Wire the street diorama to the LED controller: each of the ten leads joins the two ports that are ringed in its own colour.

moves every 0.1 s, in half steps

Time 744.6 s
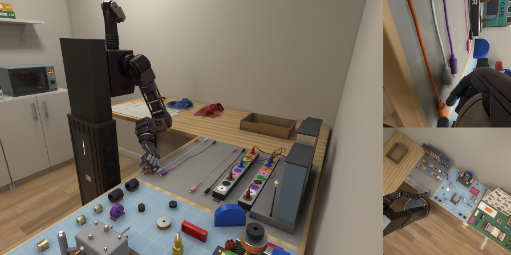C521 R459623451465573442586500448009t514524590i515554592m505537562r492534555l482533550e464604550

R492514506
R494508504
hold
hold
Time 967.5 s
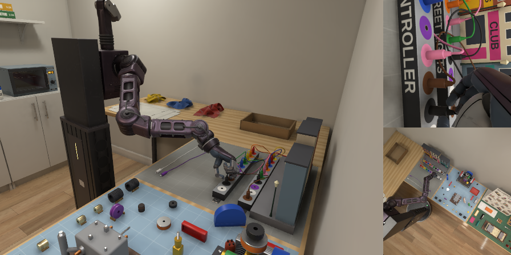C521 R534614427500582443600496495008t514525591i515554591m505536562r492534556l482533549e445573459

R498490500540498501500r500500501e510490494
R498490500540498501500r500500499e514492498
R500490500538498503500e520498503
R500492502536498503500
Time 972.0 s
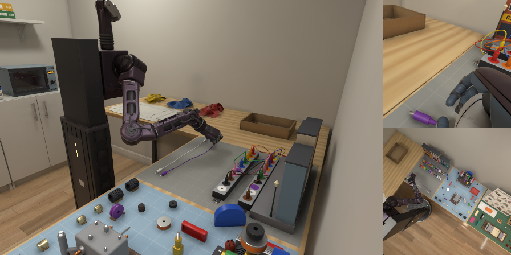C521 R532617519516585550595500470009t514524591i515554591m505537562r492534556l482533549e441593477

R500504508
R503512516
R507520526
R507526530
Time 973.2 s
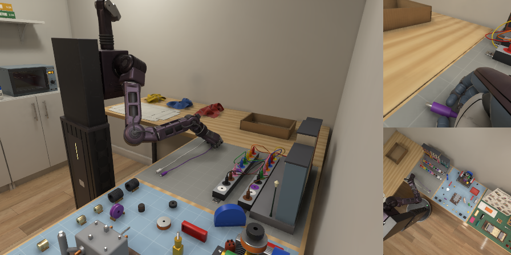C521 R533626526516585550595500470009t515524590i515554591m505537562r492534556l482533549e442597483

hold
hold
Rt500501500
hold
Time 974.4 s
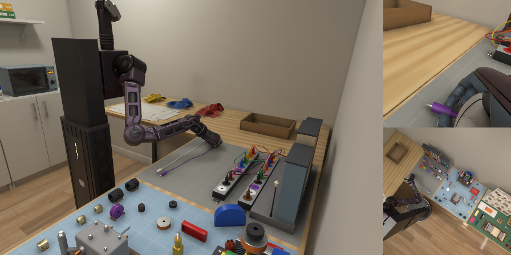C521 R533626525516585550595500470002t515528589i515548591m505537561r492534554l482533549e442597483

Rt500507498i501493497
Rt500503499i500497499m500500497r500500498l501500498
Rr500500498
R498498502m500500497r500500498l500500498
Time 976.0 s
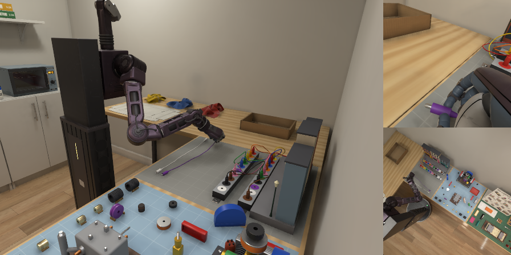C521 R537618524516587546596497472002t515528590i516548591m505538553r492535548l482535543e447595481

R565464476474490493500t501508497r499501499
R573458472470492491500
R575456472470492491500t501508497i501492496l500500499
R575454472470492491500t501507497i501493496
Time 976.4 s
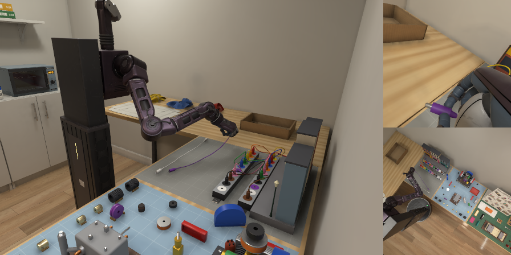C521 R553610517518594528597487480002t515529590i515548591m505538553r491536547l482535543e462588477

R571456470470492491500t501508496i502492495e564450488
R553460462466494491500t501510495i502490494e549452484
R534464451462496491500t501511494i502489493e529458479
R508470444460498493500t501513493i501487492
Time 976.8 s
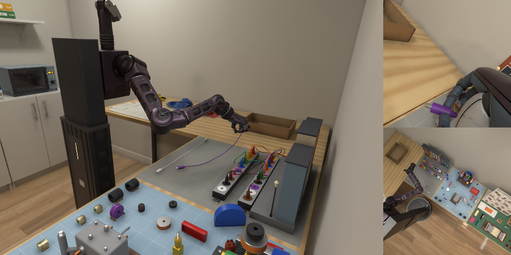C521 R563603508523597508597478488002t515529590i516548591m505538553r491536547l482535542e472578474

R486478440460500497500t501511495i501489494
R474482437460500497500t501507497i501493496m500500499
R470484439460500497500
R468484437458500497500
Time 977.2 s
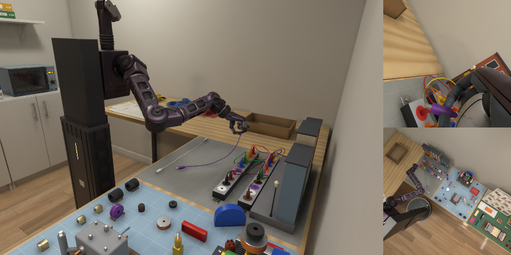C521 R558598492525594477596473496002t514529590i516547591m505538552r491536547l482535542e468574468

R470486437460502497500t502509495i500492495
R472488437460504497500t502508496i501493496e471482473
R472492435460504499500e473480475
R476496433460506503500t501507497e481480479
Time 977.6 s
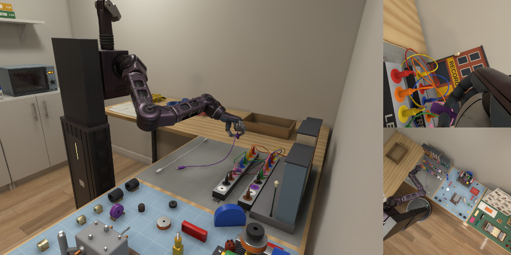C521 R552595477526583450596472503002t515529590i516547591m505538552r491536547l482535542e462570462

R482502435462510505500
R490508438462512509500
R494512438464512515500e504504504
R498516440465514519500e512506508
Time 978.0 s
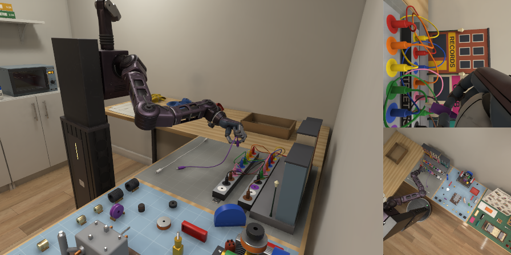C521 R550596464516570430598479502002t515528590i516547591m505538552r491536547l482535542e461569461

R498522440467514519500t501508496i501492496e518498507
R500532444469512519500e516508512
R500542450475510517500t501507497i501493497e513516516
R501546468486506512500t501508497i502492496
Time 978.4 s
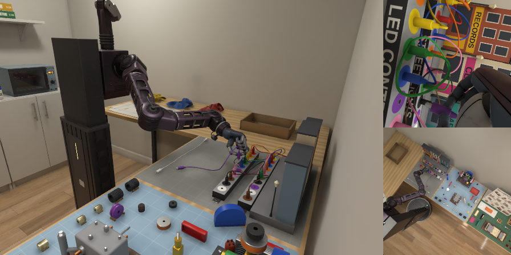C521 R549604450500553415600493495002t515529590i515548592m505538552r491536547l482535542e464570463

R501542484494502504500t501510495i502491494
R498532494t501509496i502492495
R498522500500500500500t501507497i501493496
R500510502t501508497i501492496
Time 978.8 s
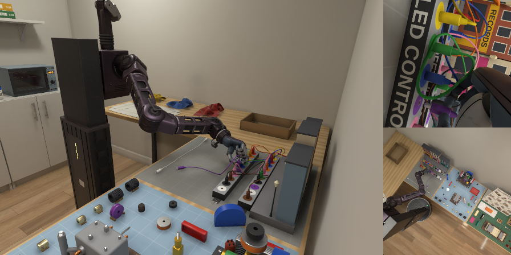C521 R549611449499552414600494495002t515528590i517548592m505538552r491536547l482535542e464573465

hold
hold
hold
R498502504494500500500
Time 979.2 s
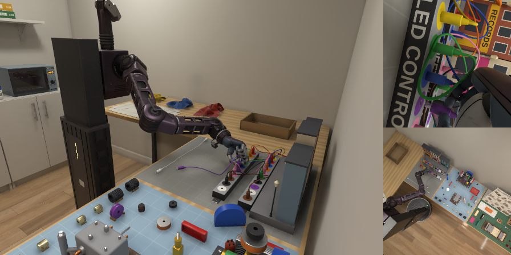C521 R549611448499552415600494495002t515529590i516547592m505538552r491536547l482535542e464573465

R498506504488500500500
R500506504490500500500
R500504504t501509496i501491495
R500504502t501511495i502490494
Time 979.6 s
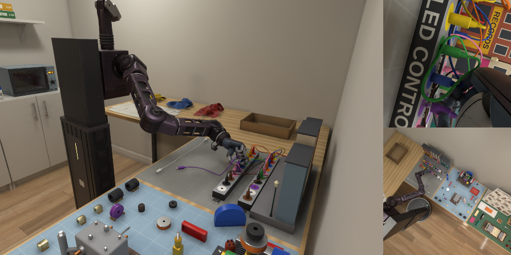C521 R549612449499547412600494495002t515529590i516547592m505538552r491536547l482535542e465574466

R500506502t501512494i502488493
R500506502t501511495i502490494
R498506502t501512494i501488493
Rt502514493i502487492
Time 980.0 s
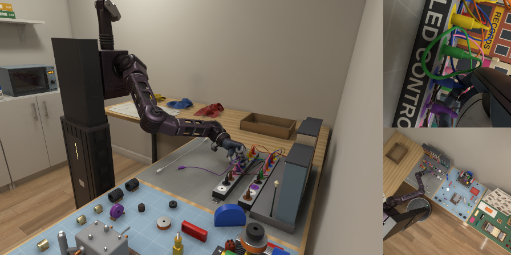C521 R549613449499547412600493495001t514529590i517548592m505538552r491536547l482535542e465574467

Rt502515492i502485491
Rt503517490i502484489
hold
Rt504518490i504483489
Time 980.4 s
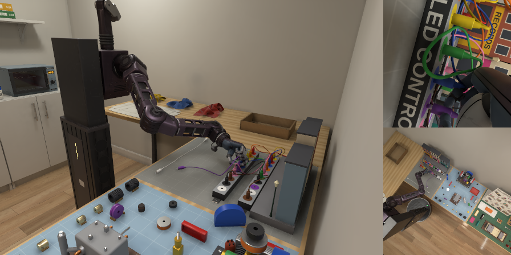C521 R549613449499547412600493495001t513529590i516548592m505538552r491536547l482535542e465574467

R498508502i503483488
R498512502t504518489
R498516502
R498518502
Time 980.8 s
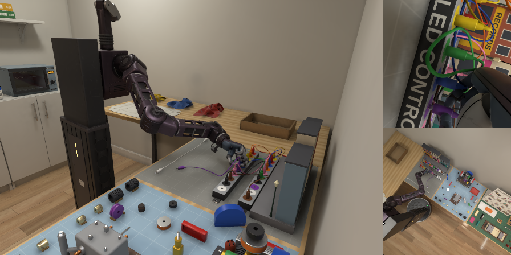C521 R549614449499547412600493495001t513529590i516548592m505538552r491536547l482535542e465575467

R494520502
R492520500
R494516500
R498514500
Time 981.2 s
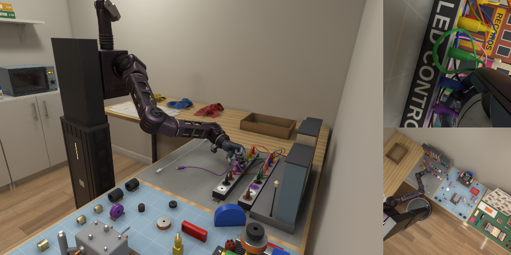C521 R549614449499547412600493495000t511530589i516548592m505538552r491536547l482535542e465575467

hold
hold
hold
R498508500i504482488m500500501
R498502500t505512494i502487492m500499503r500500501l500500501
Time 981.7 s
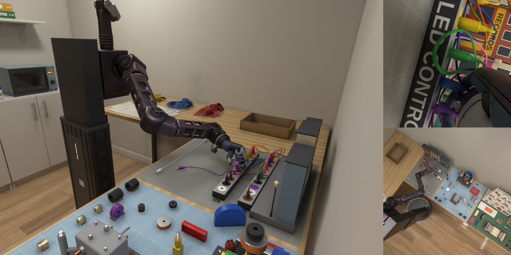C521 R549615449499547412600493495000t511530589i515548592m505538552r491536547l482535542e466575468

R500500500504500502500t504503498i501497497m500499505r500499503l501499503
R498498500512498500500t503496501i499505500m500499508r501498507l501498506
R498498500522498501500t503495501i499506500m500500508r500499504l500499504
R498494500530498501500i498506500m500500505
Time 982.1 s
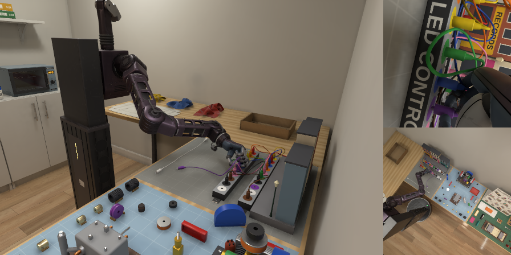C521 R549615449499555416600494496005t514527590i515552592m505536560r492534552l482533547e464574466

R498492500534498501500i499503500r500500502l500500501
R498490500536498501500i499501500l500500501
R500492500536498501500i500499500
R500492500538498501500r500500502l500500501
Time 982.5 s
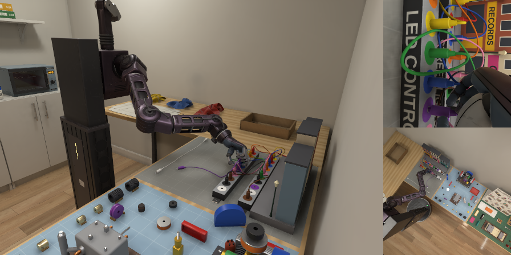C521 R549614449500572431600496496009t515525591i514555592m505537562r492534554l481533548e461572463

R500492500536498501500
R500492500536498501500t500501500l501499501e496484488
R500494498536500501500e498482488
R500494498536500501500
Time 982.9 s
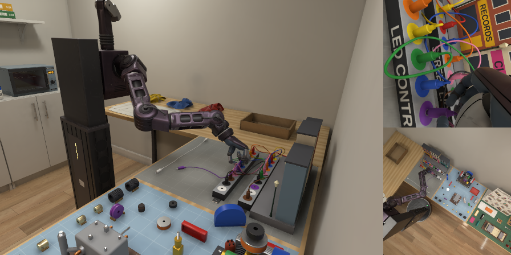C521 R550613449500588453600498496008t515525591i515554592m505537562r492534556l482533549e460569461

R500494498536500501500
R500494498536500501500
R500494500526498501500
R500496502516498501500
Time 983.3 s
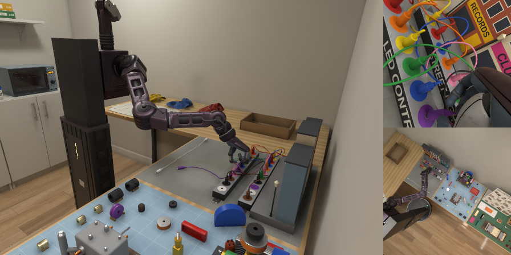C521 R550612449499598479600500496008t515525591i515554592m505537562r492534556l482532550e460568460

R500498502508500500500
hold
hold
R498498502m499500501
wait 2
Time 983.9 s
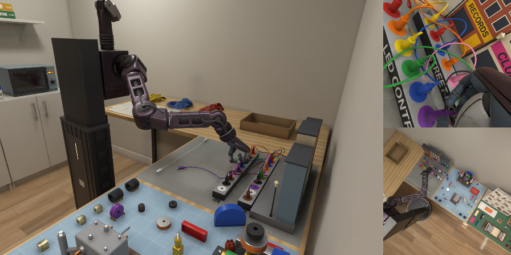C521 R550612449499598482600500496007t515525591i515554592m505536563r492534556l482532550e460568460

R500500498
R500498494
R500498494
hold
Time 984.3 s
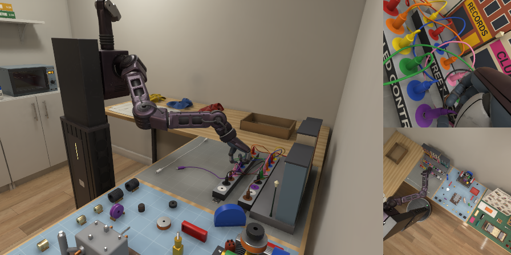C521 R550612448499598483600500496007t515525591i515554592m505536563r492534556l482532550e460567460

Rm501500500
hold
Rt500504500i501495500
hold
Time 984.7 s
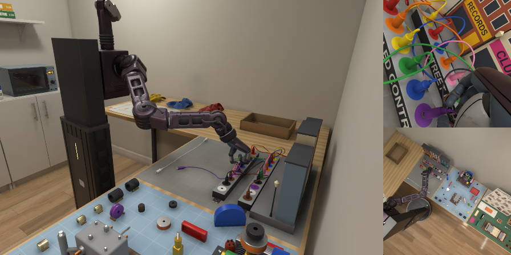C521 R550612448499598482600500496004t515527591i515552592m506536563r492534556l482532550e460567460

R500498502i501495500
Rt499502500i500495500
Rt499502500i500495500
Rt500502500i501495500
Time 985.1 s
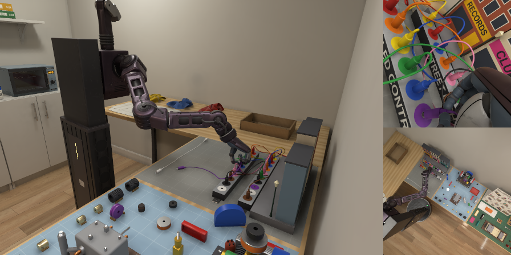C521 R550612448499598482600500496000t514530591i515546592m506536563r492534556l482532550e460567460

Rt500504500i500500499
Rt501502498i501497498
Rt501505497i501494497m500500498r500500498l500501499
Rt501505497i501493497m500500497l500500498
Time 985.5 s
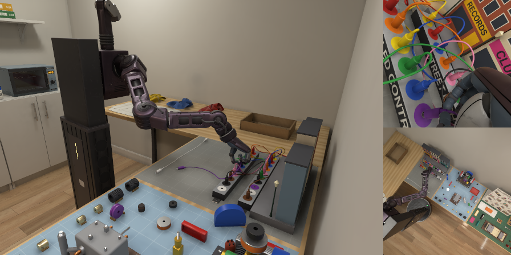C521 R550612448499598482600500496000t515531591i516546592m506536561r492534555l482533549e460567460

Rt501506497i501493497r500500497
Rt501507496i501493496m500500497l501500498
Rt501508496i501492496m500500497r500500498l501501498
Rr500500498
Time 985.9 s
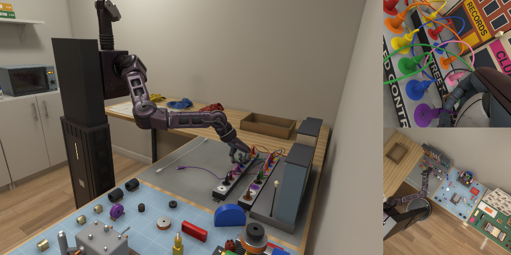C521 R550612448499598482600500496000t514531591i516545592m506536557r492534552l483534546e460567460

Rm500500497r500500498l500500498
hold
Ri502492495m500500497r500500498l500500498
R500502504
R496504506
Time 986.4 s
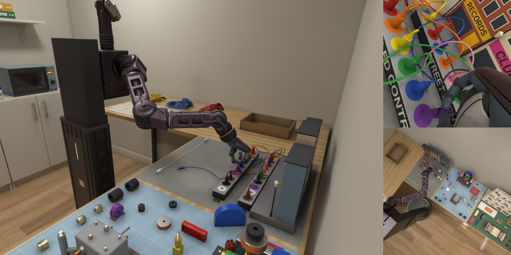C521 R550612448499598482600500496000t515530591i518545592m506536554r492534550l482533544e460567460

R494508508m500501499r500501498l500501499
R496514506
R498522504
R500526502
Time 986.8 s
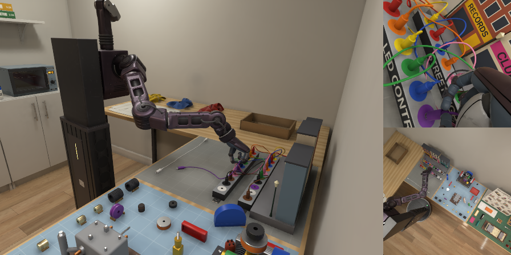C521 R550612449500598482600499497000t512530590i519545591m506537553r492535548l482534543e460568460

R500530500
Ri498493497m500501499r499501499l500501499
R498522498
hold
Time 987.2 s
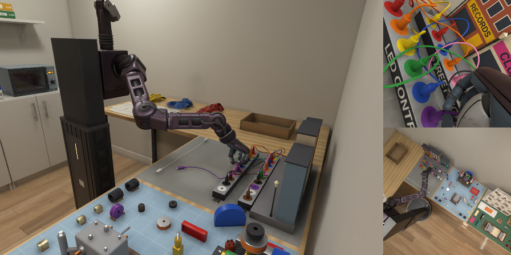C521 R550614450500598482600499497000t511529589i517545590m506538553r491535547l482535543e461568461

hold
Rt504511497i501491496r500501500
Rt505512496i502490495e499534522
Rt504512496e505562542
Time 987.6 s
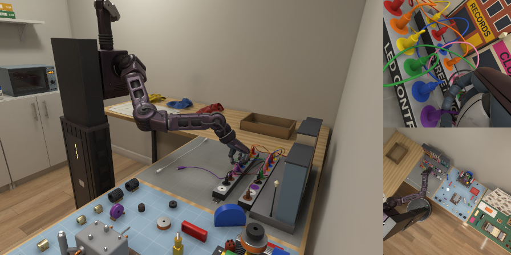C521 R550614449500598482600499497000t513529589i518545590m506538552r491536547l482535542e461571462

R498520496e510570554
Re516564561
Re522558567
Re528550569
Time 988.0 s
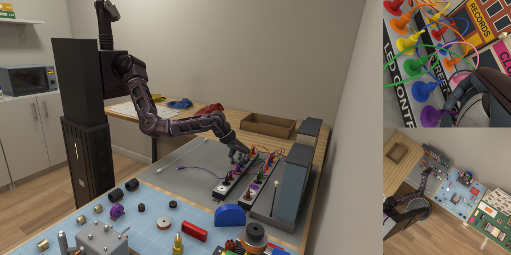C521 R550613449500598482600499497000t513529589i516545590m506538552r491536547l482535542e464583474

Re534542571
Re538532571
Re542522571
Re544512571
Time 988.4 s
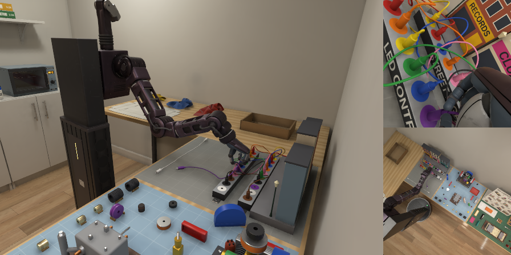C521 R550613449500598482600499497000t513529589i516545590m506538552r491536547l482535542e473590488

Re548504570
Re550496568
Re552486564
Re550478558
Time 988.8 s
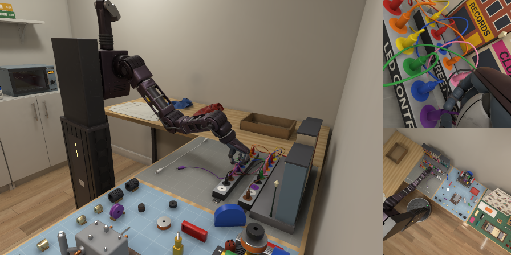C521 R550613449500598482600499496000t513529589i516545590m506538552r491536547l482535542e484588502

Re550470554
Re550462550
Re551454542
Re549448536
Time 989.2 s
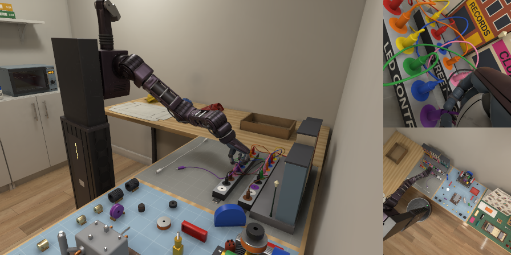C521 R550613449500598482600499496000t513529589i516545590m506538552r491536547l482535542e495580512

Re545442527
Re541438519
Re538434511
R500518500i502490497e532438505
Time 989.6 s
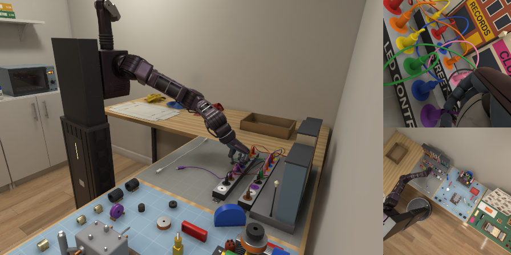C521 R550613449500598482600499496000t513529589i516545590m506538552r491536547l482535542e504566516

R500510502t502507499i500496499m500499503r500499502l500500502e518462505
R502500504t502500501i499504501m500499505r500497504l501498505e508482504
R500494500t502496501i499509501m500499506r500498507l501498507
R496486494t502495501i499510501
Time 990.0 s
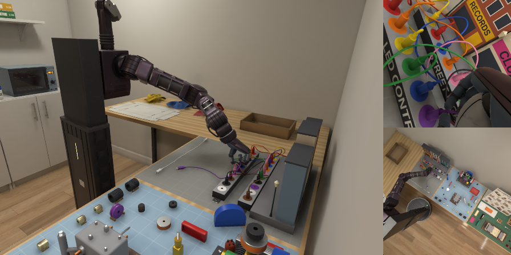C521 R550613449499598482600500496004t515527590i515551591m506537558r491534553l482533548e507560517

R492470488t500495501i499506501l500499503
R482454485500502500500t500498501m499500504r500500502e512464488
R460442493498506500500e518448509
R440442504494512500500m500500503e515460530
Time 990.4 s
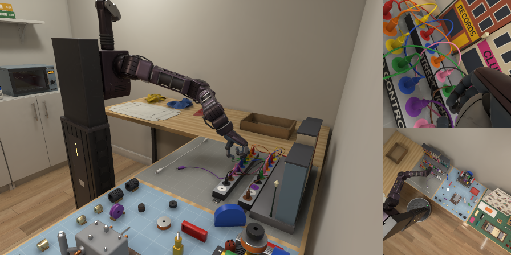C521 R544603447499598481600500493009t515524591i515555592m505537561r491534555l482533550e509554517

R436462514490522502500e504492550
R443484516486532502500e498508560
R451498516486536504500
R457504517486536506500
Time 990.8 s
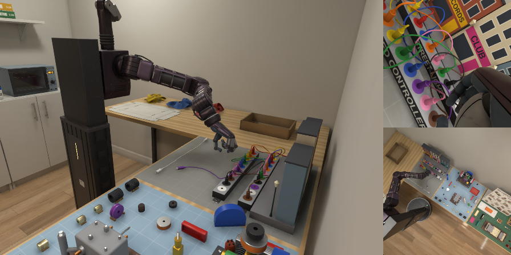C521 R533600449492596473596500471009t515524591i514555592m505537562r491534555l482533550e509553530

R460506515484536507500
R460508515484536507500
R462508515486536508500
R462508515486536508500
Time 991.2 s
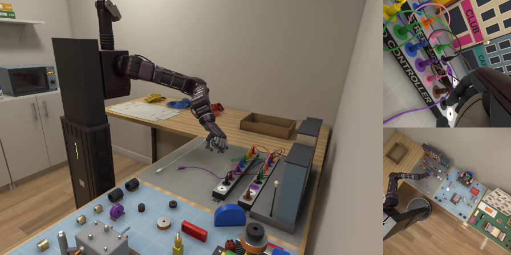C521 R525601452481593467587500450009t515524591i514555592m505537562r491534555l482533550e507555542

R462506513486536510500
R462506513488536512500
R460508515490538512500
R460508515490538512500e505456516
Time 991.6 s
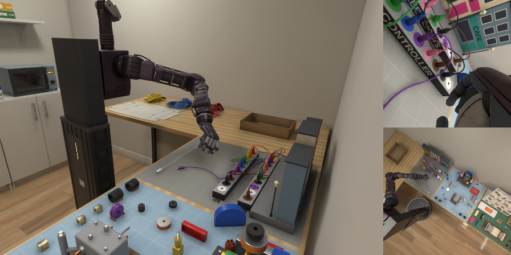C521 R516603455463587467567500426009t515524591i514555592m505537562r491534555l482533550e506552550

R462508513490536514500e508454508
R464508513490534514500e504474504
R464508511492534514500e494514508
R462508511494536514500
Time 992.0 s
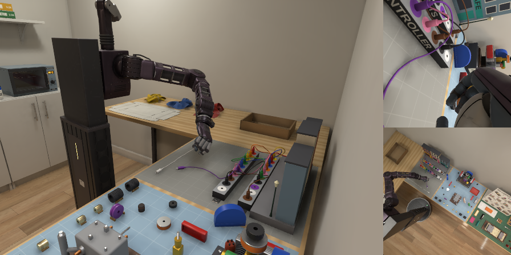C521 R509604457449581472549500413009t515524591i514555592m505537562r491534555l482533550e506547552

R458510511494538514500
R454520513494536514500
R454540513494530512500
R456554513496520510500
